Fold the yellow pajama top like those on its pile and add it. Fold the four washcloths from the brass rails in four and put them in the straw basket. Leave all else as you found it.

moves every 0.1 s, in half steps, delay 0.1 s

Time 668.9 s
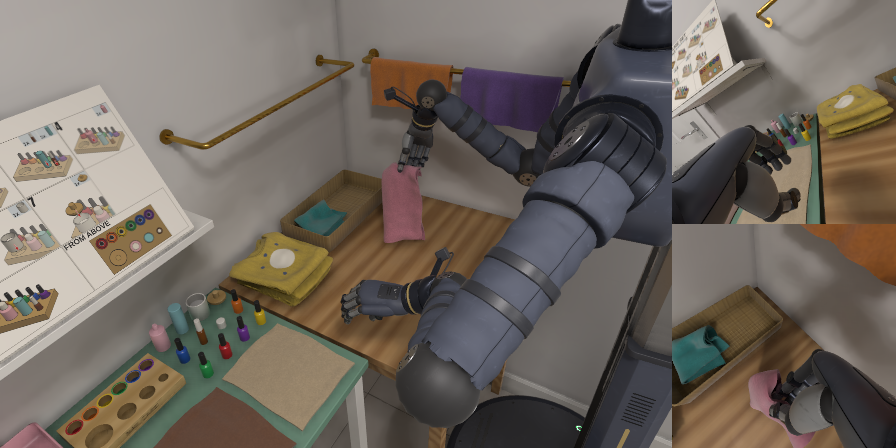C535 R534662536462586465519544588000t517534625i522549625m503547625r488547622l473549609e611655510 L501685425464589527588542479031t515476624i521430626m504430625r487429622l472427609e520622334

R463478538509464491500e454474520
R459474544512458492500e450470521
R456470548514452493500e449466522
R458468551516448492500e449464522
R459464553519446493500e450462521
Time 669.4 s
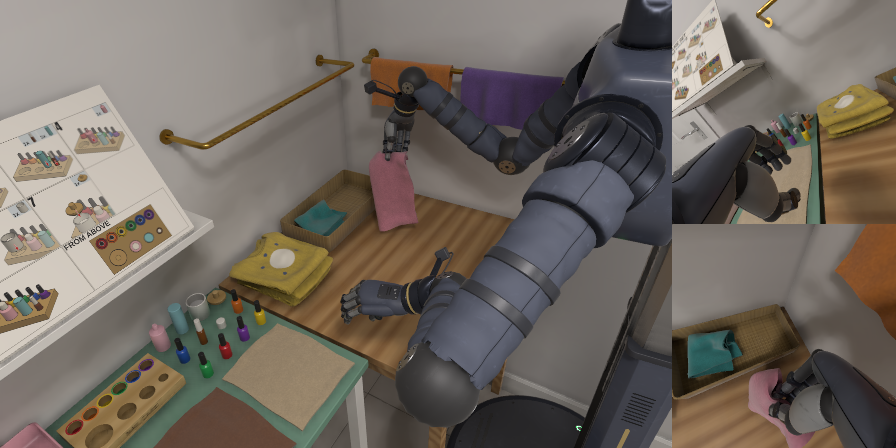C535 R524657547482591463489536593000t518534625i522549625m503547624r488547622l473549609e599647515 L500685425464589527588542479031t515476624i521430626m504430625r487429622l472427609e520622334

R460462550520446495500e454460520
R461460548519448498500e459462515
R466460545518450500500e464464513
R471464541516454501500e469468510
R474468534514462502500e476472509
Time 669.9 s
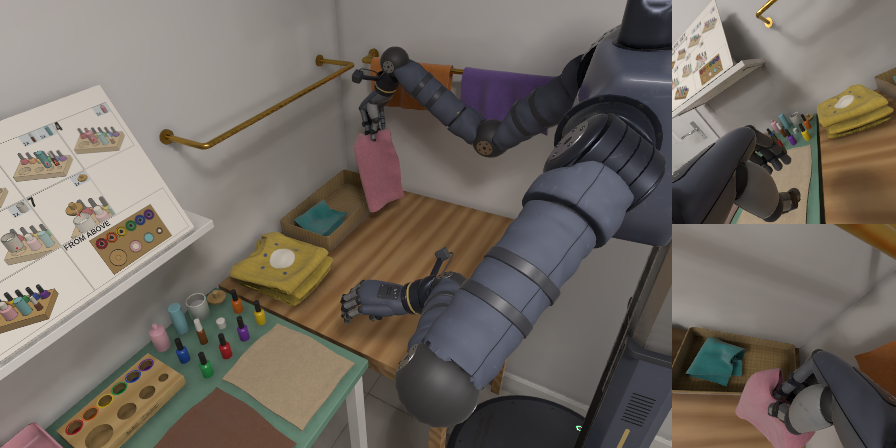C535 R514647560502597475447522582000t519534625i522550625m503545624r488547622l473549609e587637520 L500685425464589527588542479031t515476624i521430626m504430625r487429622l472427609e520622334

R480474527512470503500e481478507
R487480519510476502500e487484504
R493488512505486502500e490490503
R495494504503494501500
hold
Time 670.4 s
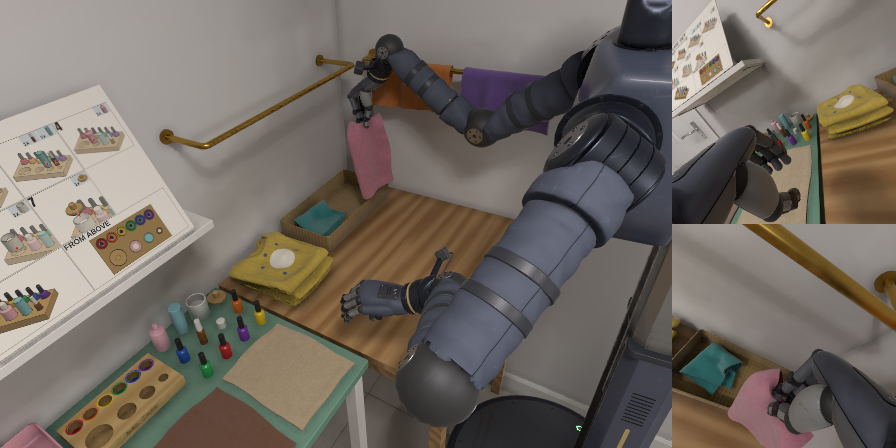C535 R510641568506599485427514567000t520534625i522550626m503545624r488547622l473549609e582631522 L500685425464589527588542478031t515476624i521430626m504430625r487429622l472427609e520622334

hold
hold
hold
hold
hold
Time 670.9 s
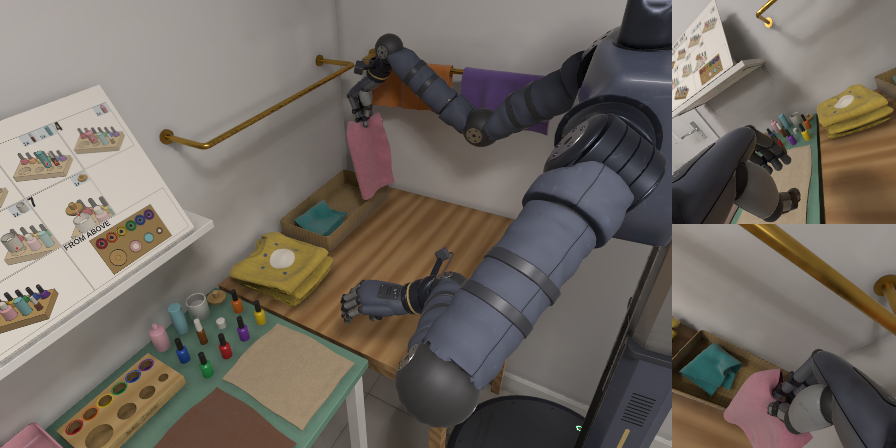C535 R509641568506599486426514566000t520534625i522550626m503545624r488547622l473549609e582631522 L501685425464589527588542478031t515476624i521430626m504430625r487429622l472427609e520622334

hold
hold
hold
hold
hold
